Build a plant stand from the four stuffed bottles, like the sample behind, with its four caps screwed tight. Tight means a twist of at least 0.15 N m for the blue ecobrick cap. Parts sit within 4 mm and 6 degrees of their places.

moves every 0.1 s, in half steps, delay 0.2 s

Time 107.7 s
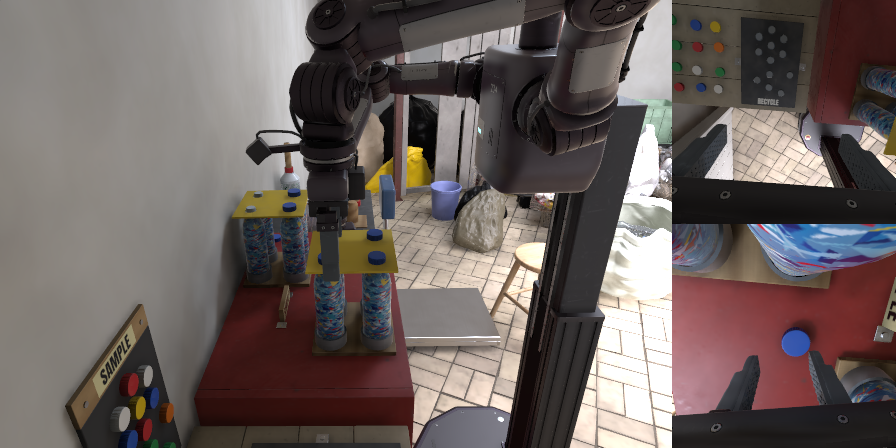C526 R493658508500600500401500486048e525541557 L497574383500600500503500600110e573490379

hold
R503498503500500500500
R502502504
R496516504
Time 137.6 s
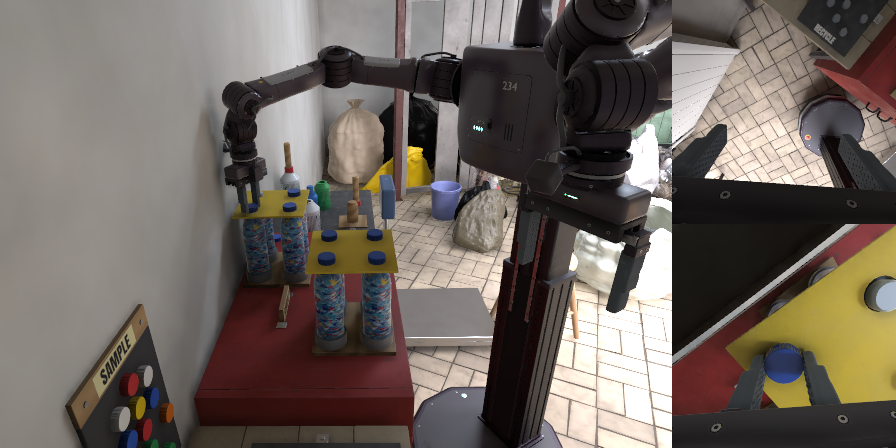C526 R438616524500600500559500581036e499531563 L567574362500600500452499588110e633491397

R502508504
R502502504500500500512
R503500503
hold
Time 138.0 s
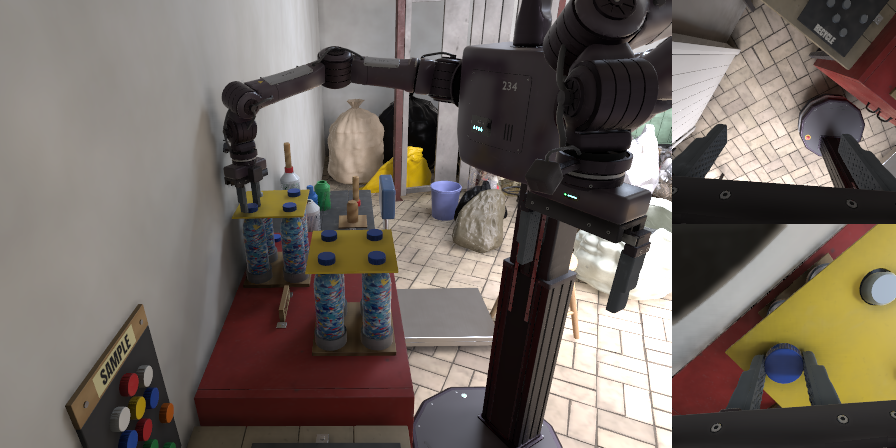C526 R438616524500600500559500581036e499531564 L567574362500600500452500588110e633491397

hold
R504498504500496500500
R503498503500470500500
R503498503500440500500
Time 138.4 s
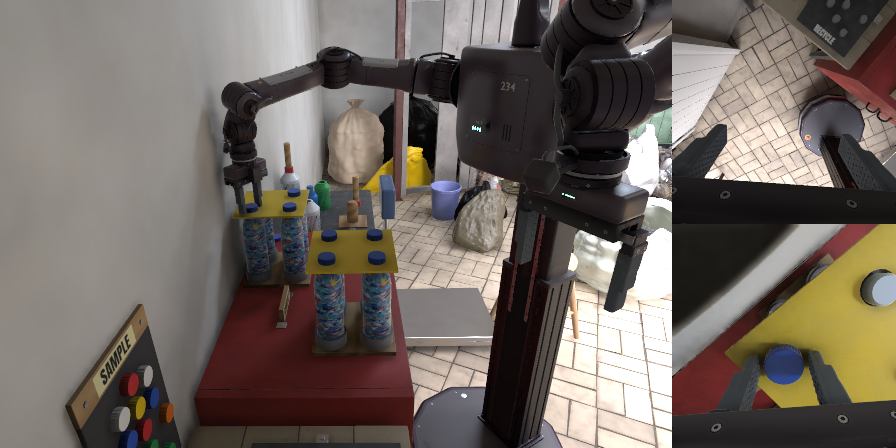C526 R438616524500600500555500583048e499531564 L566574362500600500452500588110e634491397

R503498503500416500500
R503498500500402500500e501484487
R503500500500398500500
R504498501500400500500
